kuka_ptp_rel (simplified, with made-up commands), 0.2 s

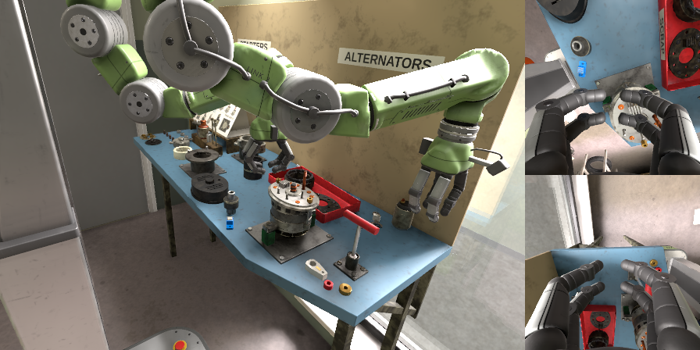R joints 22 5 48 52 132 131 -69, 533 -375 191, -1 0 -100, -100 1 1, 24, tips 19 -20 146, 18 20 147, -18 20 146, -18 -20 147. L joints -37 -10 32 91 120 147 -42, 380 -22 169, -1 0 -100, 94 -34 -1, 17, tips 18 16 131, 18 -16 131, -18 -17 131, -18 16 131. Torso joints 844. Base. Camera -54 -591 500, 54 72 -43, 81 -58 4

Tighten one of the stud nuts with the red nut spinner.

R: PTP_REL {A1 -0.36, A2 1.81, A3 -1.45, A4 -1.22, A5 0.43, A6 -0.90, A7 0.92}
R: GRIP(24.6)
L: PTP_REL {A1 0.72, A2 1.10, A3 -0.56, A4 -1.04, A5 0.67, A6 -0.51, A7 -0.21}
SET_base({forward -48.5, left 1.0, turn_left 0.00})
